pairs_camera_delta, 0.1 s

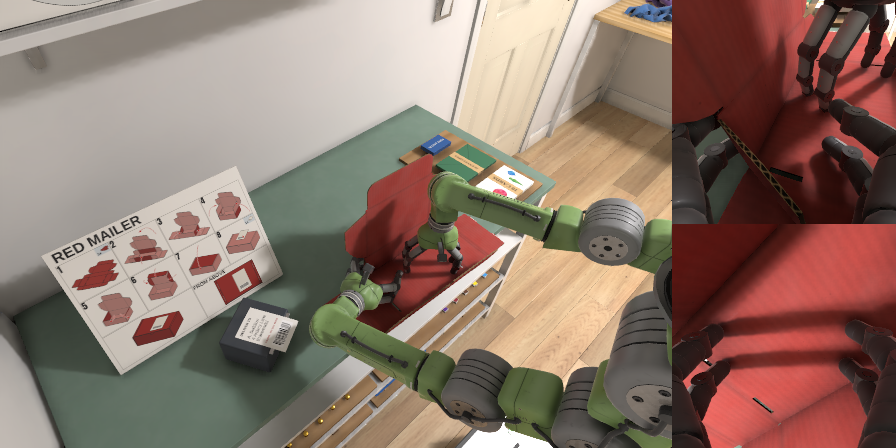R 242 103 1115, 0 68 73, -100 -2 2, 100, tips 18 -58 147, 18 59 147, -18 58 147, -18 -59 146. L 110 115 1072, 48 -36 80, 83 47 -29, 71, tips 19 44 147, 18 -43 146, -18 -42 146, -18 44 147. Base. Camera 1703, 0 -68 -73

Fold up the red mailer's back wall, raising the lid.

R: position x=+4 y=+11 z=+12 rotation rx=-0.9 ry=+1.6 rz=-1.1 grip=+1 thumb thumb_x=+0 thumb_y=+0 thumb_z=+0 index index_x=+0 index_y=+0 index_z=+1 middle middle_x=+0 middle_y=+3 middle_z=+1 ring ring_x=+0 ring_y=+6 ring_z=+1 | L: position x=+1 y=+5 z=+4 rotation rx=-0.3 ry=+0.0 rz=+0.1 grip=-15 thumb thumb_x=+0 thumb_y=+0 thumb_z=+0 index index_x=+0 index_y=+9 index_z=-1 middle middle_x=+0 middle_y=-1 middle_z=+0 ring ring_x=+0 ring_y=+0 ring_z=+0 | base forward=+0 left=+0 turn_left=+0.0
